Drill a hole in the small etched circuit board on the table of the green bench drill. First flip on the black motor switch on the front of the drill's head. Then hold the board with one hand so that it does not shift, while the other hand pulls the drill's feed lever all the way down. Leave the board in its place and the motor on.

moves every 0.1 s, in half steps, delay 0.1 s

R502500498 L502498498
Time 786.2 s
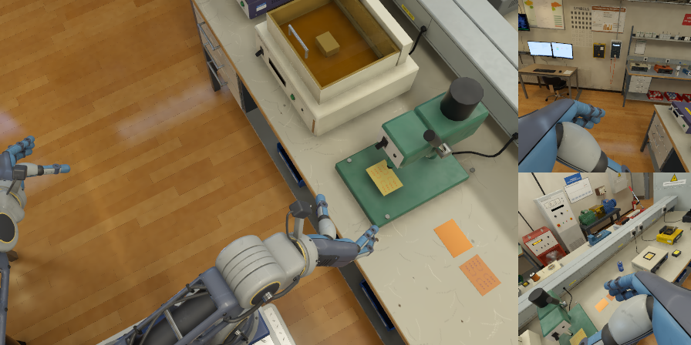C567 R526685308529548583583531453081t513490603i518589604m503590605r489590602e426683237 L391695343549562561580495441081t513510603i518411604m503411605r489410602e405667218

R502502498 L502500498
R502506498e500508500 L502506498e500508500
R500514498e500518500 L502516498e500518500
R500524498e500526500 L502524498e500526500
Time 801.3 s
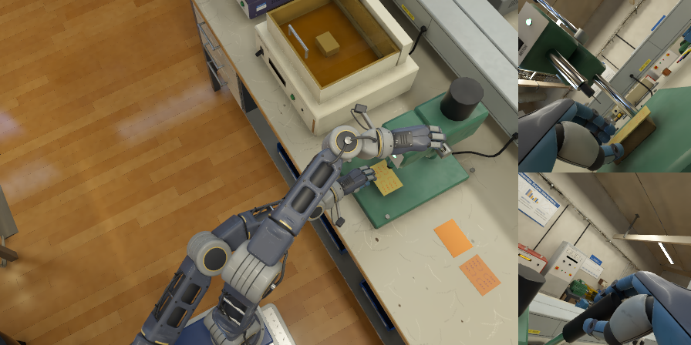C567 R583739370569568525573433483020t513523604i518556605m503556606r490549602e484743297 L566837384566568533443573462012t512473604i517448605m504449606r490448602e451807322

Rt500510497i499492498
Rt500511497m500495498
Rt500513496i500491497
Rt500514496i500490497
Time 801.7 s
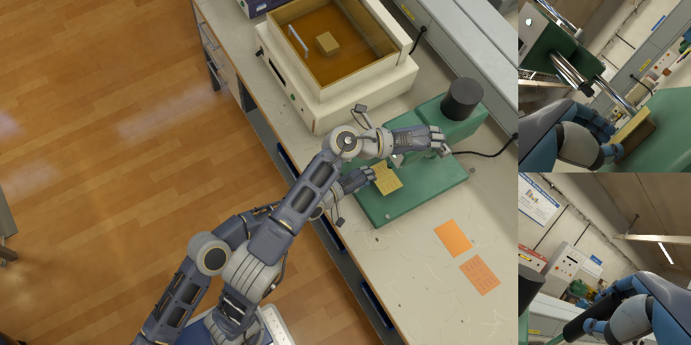C567 R583739370569568525573433483020t513523604i518556606m503556605r490549602e484743297 L566837385566568533443573462012t512473604i517448605m504449606r490448602e451807322

Rm501494498
Ri499489497
hold
hold
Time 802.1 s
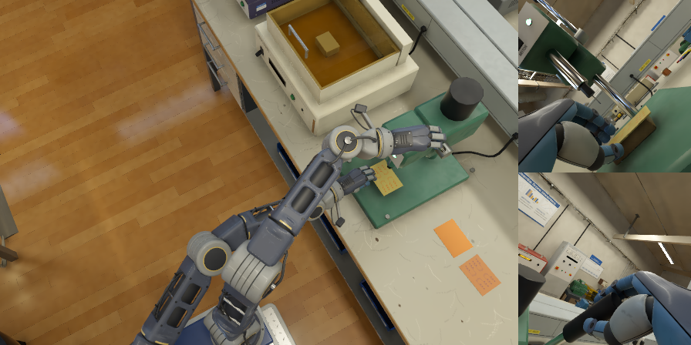C567 R583739370569568525573433483020t513523604i518555605m503556605r490549602e484743297 L566837385566568533443573462012t512473604i517448605m504449606r490448602e451807322

Ri499490497
hold
hold
hold
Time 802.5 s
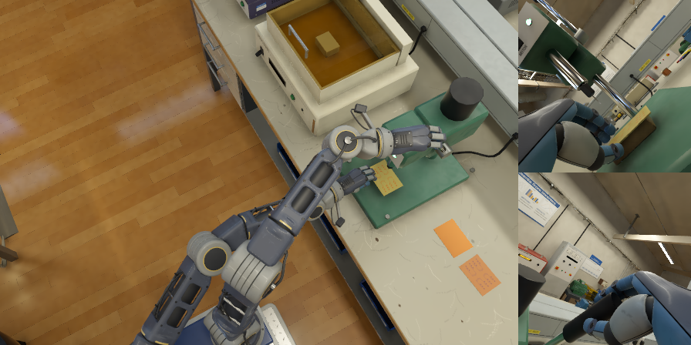C567 R583739370569568525573433483020t513523604i518555606m503556605r490549602e484743297 L566837385566568533443573462012t512473604i517448605m504449606r490448602e451807322

Rt500513497
hold
hold
Rt500512497m500495498
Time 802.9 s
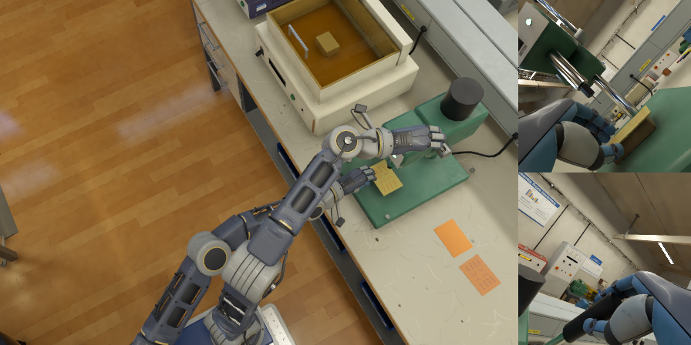C567 R583739370569568525573433483020t513523604i518555606m503556605r490549602e484743297 L566837385566568533443573462012t512473604i517448605m504449606r490448602e451807322

Rt500511497i500491497
hold
Rt500510497
Rt500511497
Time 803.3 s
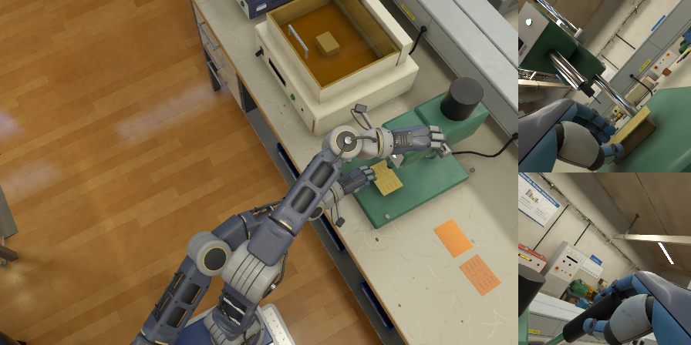C567 R583739370569568525573433483020t513523604i518555605m503556605r490549602e484743297 L566837385566568533443573462012t512473604i517448605m504449606r490448602e451807322

Rt500512497
Rt500510497i499492498
hold
hold
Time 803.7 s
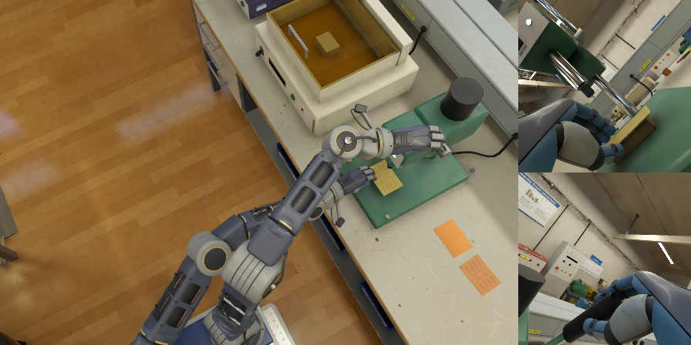C567 R583739370569568525573433483020t513523604i518555605m503556605r490549602e484743297 L566837385566568533443573462012t512473604i517448605m504449606r490448602e451807322

Rt500510498
hold
hold
Rt500511497
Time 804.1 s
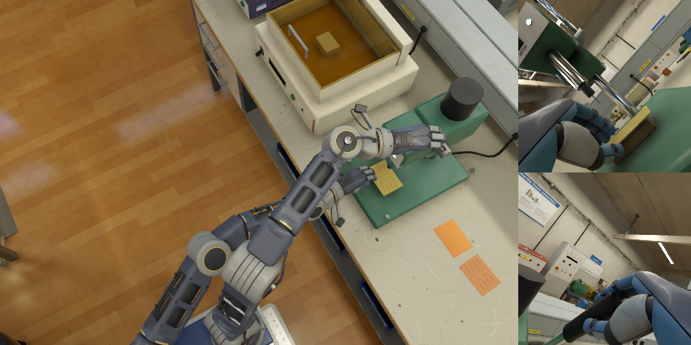C567 R583739370569568525573433483020t513523604i518555606m503556605r490549602e484743297 L566837385566568533443573462012t512473604i517448605m504449606r490448602e451807322

hold
Rt500510497
hold
hold
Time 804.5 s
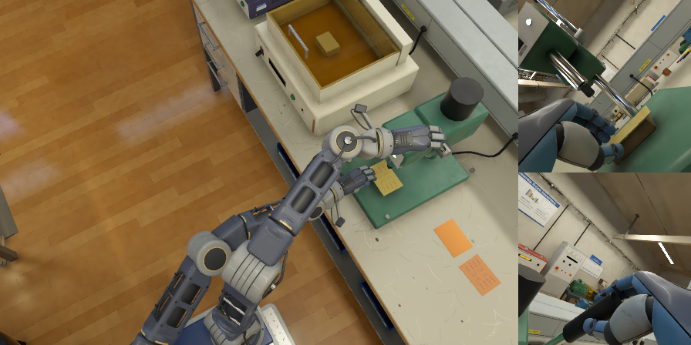C567 R583739370569568525573433483020t513523604i518556606m503556605r490549602e484743297 L566837385566568533443573462012t512473604i517448605m504449606r490448602e451807322

L500498498
Rt500512497i499491497 L504504500
Ri499490497 L508512501
Rt500513497 L510512501
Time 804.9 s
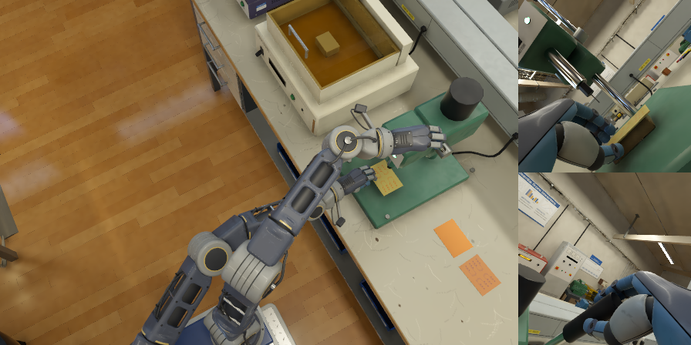C567 R583739370569568525573433483020t513523604i518555605m503556605r490549602e484743297 L567838385566568533443573462012t512473604i517448605m504449606r490448602e451808322

Rm501494498 L508510501t500499500i500501500m500501500r500503500
L506508501t501491498i500505499m500503499
Lt501486496i500507498m500505498r500506500
L502506500t501494498i500503499m500503499
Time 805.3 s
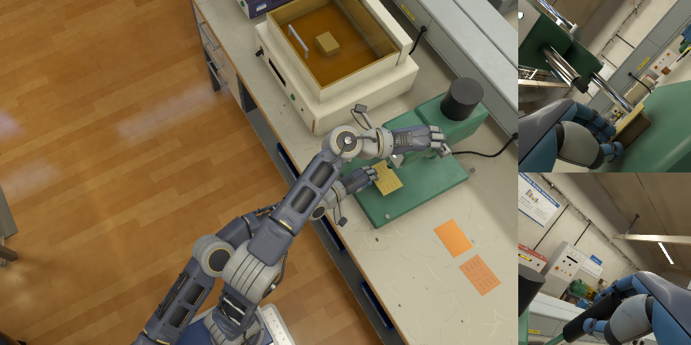C567 R583739370569568525573433483020t513523604i518555605m503556605r490549602e484743297 L569840386566567533444574463003t513466603i517452605m504449605r490451602e453813322

Lt500500499i500500499
Rt500512497i499491497m500495498 Li500499500r500502499
hold
hold
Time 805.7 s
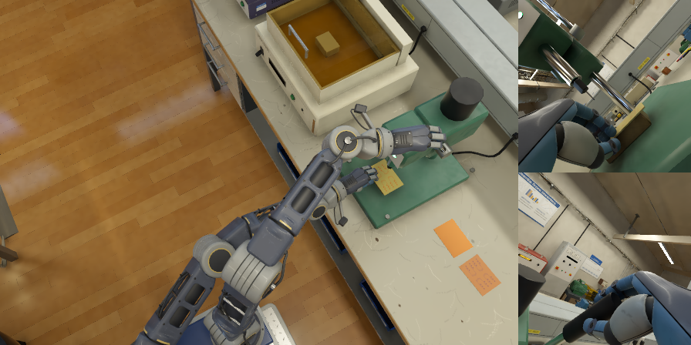C567 R583739370569568525573433483020t513523604i518556605m503556605r490549602e484743297 L569840386566567533444574463004t513467602i518451604m504449605r489451603e454813322

hold
hold
hold
hold
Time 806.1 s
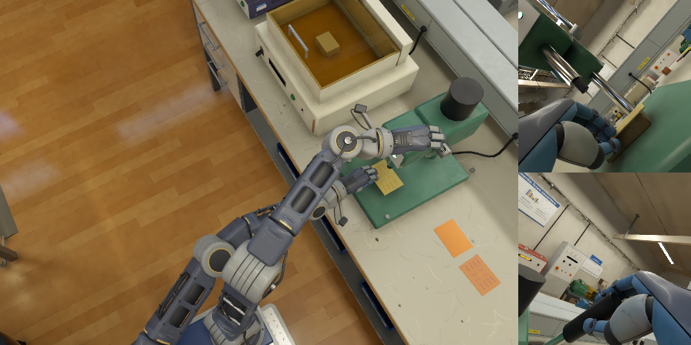C567 R583739370569568525573433483020t513523604i518556605m503556605r490549602e484743297 L569840386566567533444574463004t513467602i518451604m504449605r489451602e454813322

hold
hold
hold
hold
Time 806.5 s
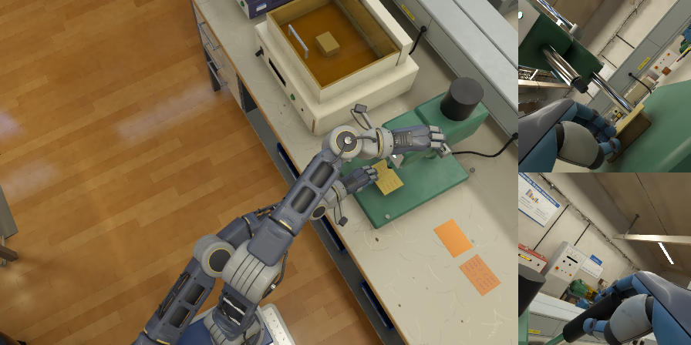C567 R583739370569568525573433483020t513523604i518556605m503556605r490549602e484743297 L569840386566567533444574463004t513467602i518451604m504449605r489451602e454813322

hold
hold
hold
hold
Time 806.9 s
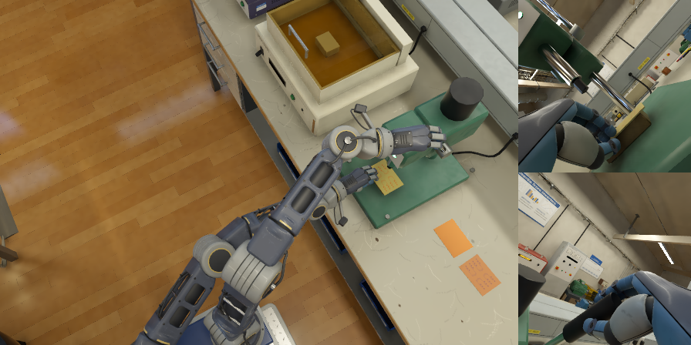C567 R583739370569568525573433483020t513523604i518556605m503556605r490549602e484743297 L569840386566567533444574463004t513467602i518451604m504449605r489451602e454813322

hold
hold
hold
hold
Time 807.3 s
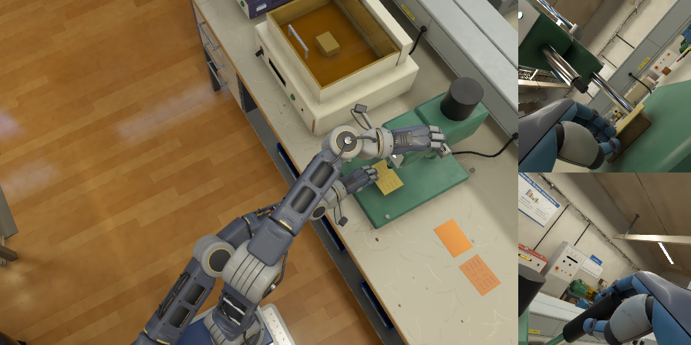C567 R583739370569568525573433483020t513523604i518556605m503556605r490549602e484743297 L569840386566567533444574463004t513467602i518451604m504449605r489451602e454813322

hold
hold
hold
hold
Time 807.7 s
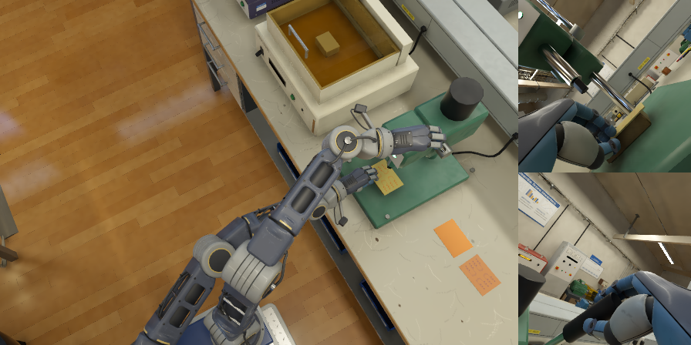C567 R583739370569568525573433483020t513523604i518556605m503556605r490549602e484743297 L569840386566567533444574463004t513467602i518451604m504449605r489451602e454813322

hold
hold
hold
hold
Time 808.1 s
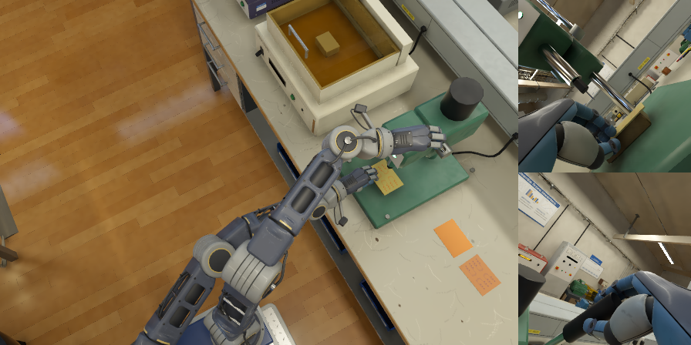C567 R583739370569568525573433483020t513523604i518556605m503556605r490549602e484743297 L569840386566567533444574463004t513467602i518451604m504449605r489451602e454813322

hold
hold
hold
Rt499513496i499490497
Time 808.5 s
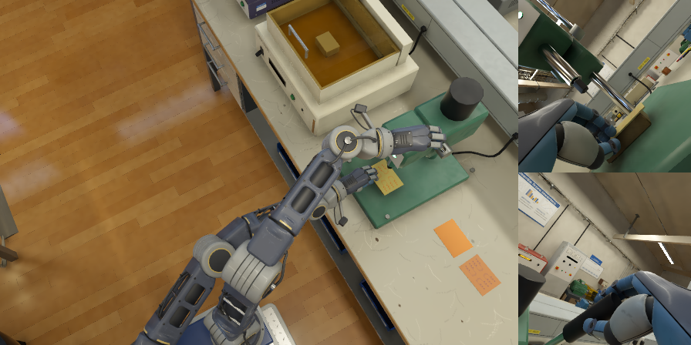C567 R583739370569568525573433483020t513523604i518556605m503556605r490549602e484743297 L569840386566567533444574463004t513467602i518451604m504449605r489451602e454813322

hold
hold
Rt500514496m501494498
Rt500515496i500489497
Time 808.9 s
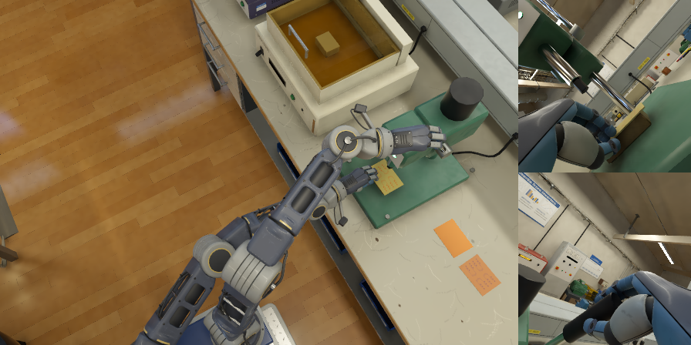C567 R583739370569568525573433483020t513523604i517556605m503556605r490549602e484743297 L569840386566567533444574463004t513467602i518451604m504449605r489451602e454813322

hold
hold
hold
Rt499513496i499490497
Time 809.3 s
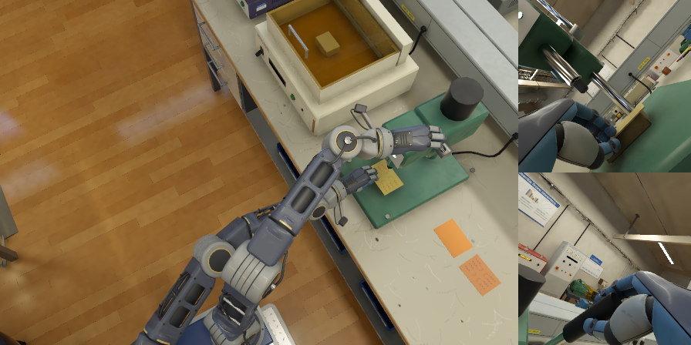C567 R583739370569568525573433483020t513523604i518556605m503556605r490549602e484743297 L569840386566567533444574463004t513467602i518451604m504449605r489451602e454813322

hold
Rt499511497i499491497
Rm501495498
hold
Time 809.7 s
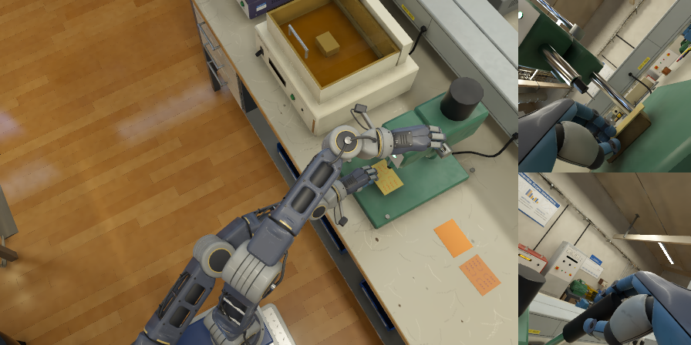C567 R583739370569568525573433483020t513523604i517555605m504556605r490549602e484743297 L569840386566567533444574463004t513467602i518451604m504449605r489451602e454813322

Rt500513496i500490497m500494498
Rt500514496
Rt500515496i500489497
hold
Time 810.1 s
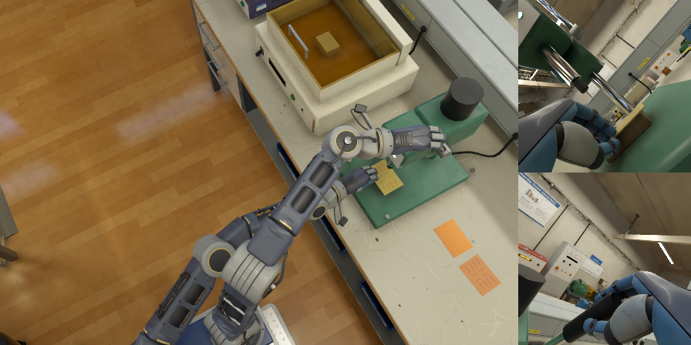C567 R583739370569568525573433483020t513523604i518555605m503556605r490549602e484743297 L569840386566567533444574463004t513467602i518451604m504449605r489451602e454813322

hold
hold
Rt500512497i499490497
Rt500511497i499491497
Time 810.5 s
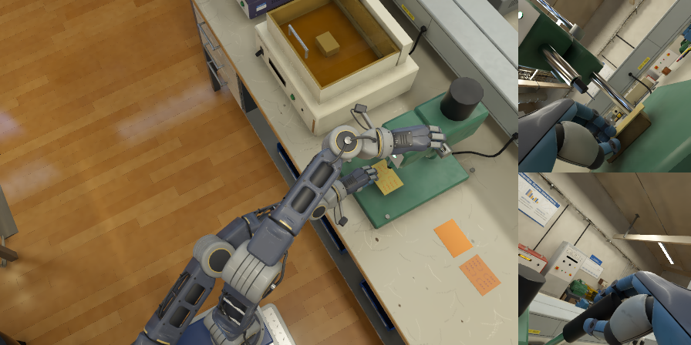C567 R583739370569568525573433483020t513523604i518555606m503556605r490549602e484743297 L569840386566567533444574463004t513467602i518451604m504449605r489451602e454813322

Rm501495498
Rt500516495i499489496m501493497
Rt501526490i499483494m501490496
Rt503532485i499479492m501489495
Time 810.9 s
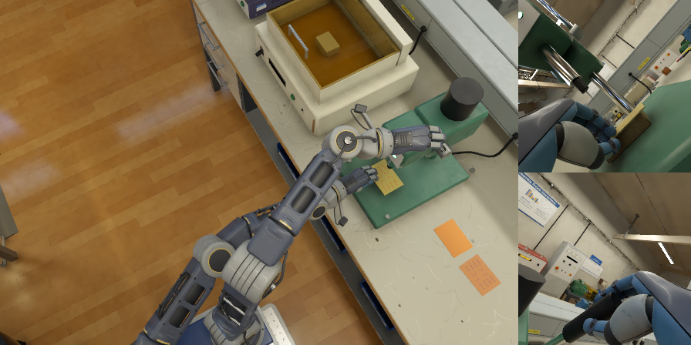C567 R583739370569568525573433483019t513524604i518555605m504556605r490549602e484743297 L569840386566567533444574463004t513467602i518451604m504449605r489451602e454813322

Rm500488495
Ri499478492
Rt502530487i499479492
Rt502527488i498481492
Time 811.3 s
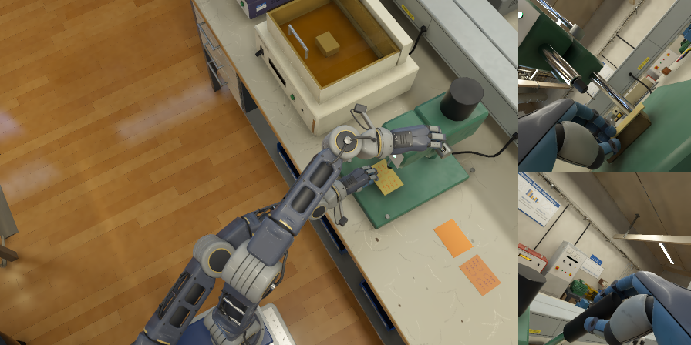C567 R583740371568568525573433483018t513525604i519555606m503556605r490549602e484743297 L569840386566567533444574463004t513467602i518451604m504449605r489451602e454813322

R499496494t501523491i498484494m502489496
Rt501519493i498486495m502491497
Rt502518494i499488496
Rt501517495m500492497
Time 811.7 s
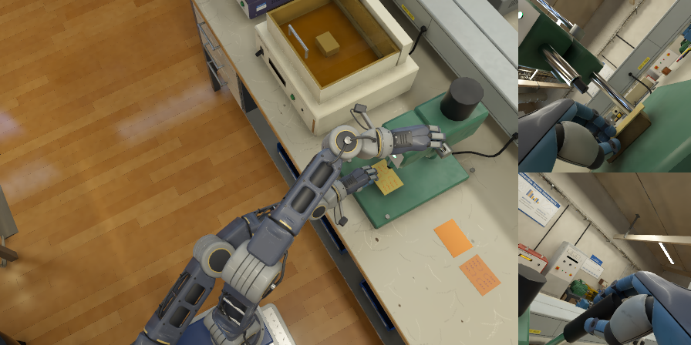C567 R583739371568568525573433484019t512524604i518554605m504556606r490549602e484743297 L569840386566567533444574463004t513467602i518451604m504449605r489451602e454813322

Rt501516495i499489497
Rt502517495m500492497
Rt502518494i499489496
Rt502520493i499488495m501491496
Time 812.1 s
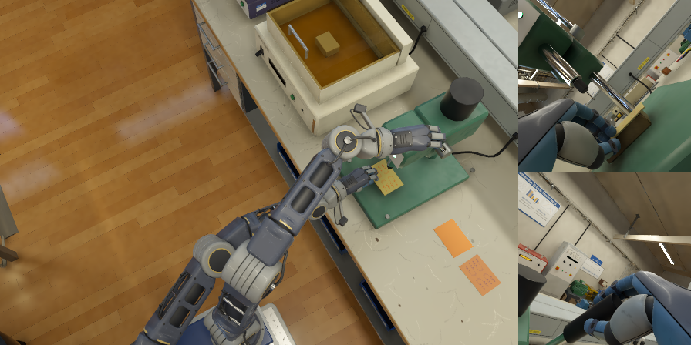C567 R583739371568568525573433484019t512523604i518554606m503556606r490549602e484743297 L569840386566567533444574463004t513467602i518451604m504449605r489451602e454813322

Rt503521493i499487495
Rt503524491i499486495m501490496 L502506498
Rt504527489i499484494m500489495
Rt504528489 L502506498
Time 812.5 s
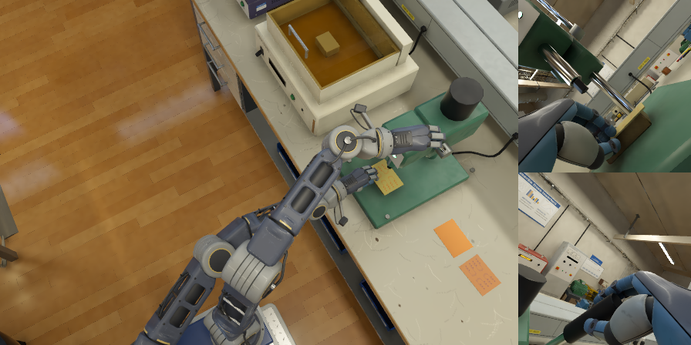C567 R583739371568568525573433484019t512524604i518554605m504556606r490549602e484743297 L569840386566567533444574463004t513467602i518451604m504450605r489452602e454813322

Lr500501500
Rt503526490
Rt503524491i498485495m501489496
Rt503522492i498486495m501490496
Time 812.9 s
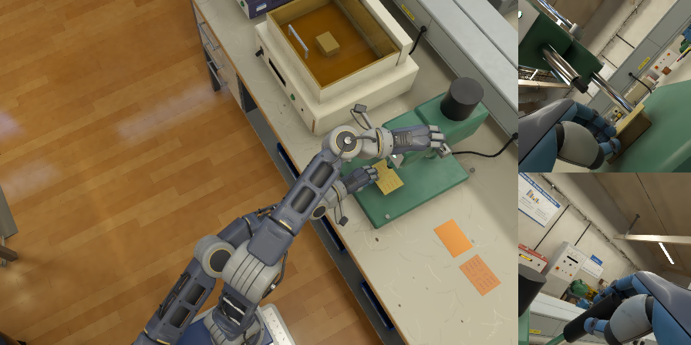C567 R583739371568568525573433484018t513524604i519554605m503556605r490549602e484743297 L569840386566567534444574463004t513467602i518451604m504450605r489452602e454814322

Rt503521493i498487495
Rt503519494i498487496
Rt503518494i498488496m501491496
Ri499489496
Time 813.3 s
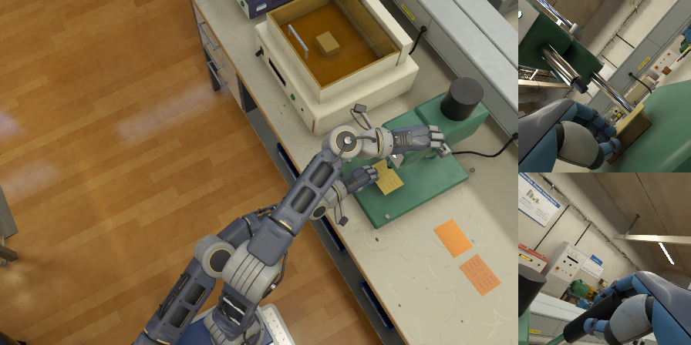C567 R583739371568568525573433484019t512524604i518554605m503556606r490549602e484743297 L569840386566567534444574463004t513467602i518451604m504450605r489452602e454814322

Rt503517495m501492497
Rt503518494
Rt503521493i499487496m500491497
Rt503522492i499486495m500490496
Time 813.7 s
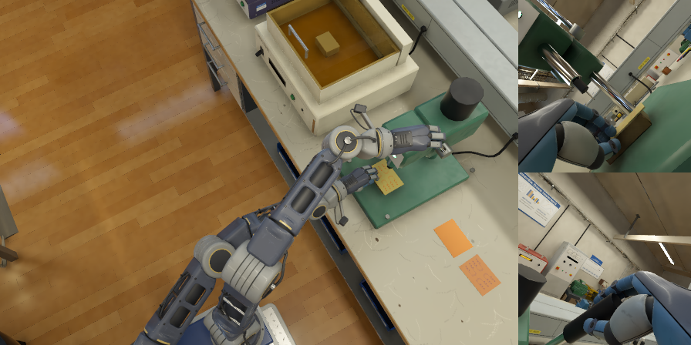C567 R583739371568568525573433484019t513524604i518554605m504556606r490549602e484743297 L569840386566567534444574463004t513467602i518451604m504450605r489452602e454814322

Rt503524492
Rt503523492
Ri498486495
Rt503521493
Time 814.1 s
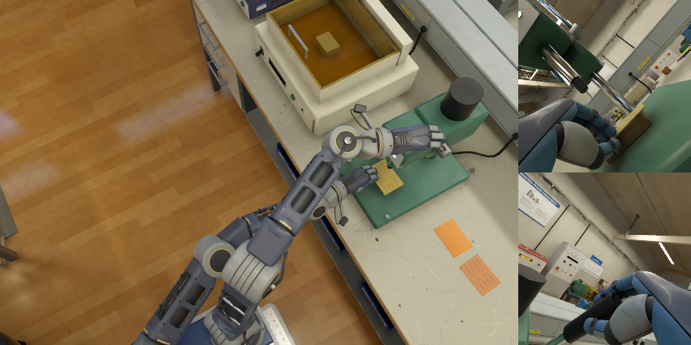C567 R583739371568568525573433484019t513524604i518554605m504556606r490549602e484743297 L569840386566567534444574463004t513467602i518451604m504450605r489452602e454814322

Rt503520493i498487495
Rt504519494i499488496m500491496
hold
hold
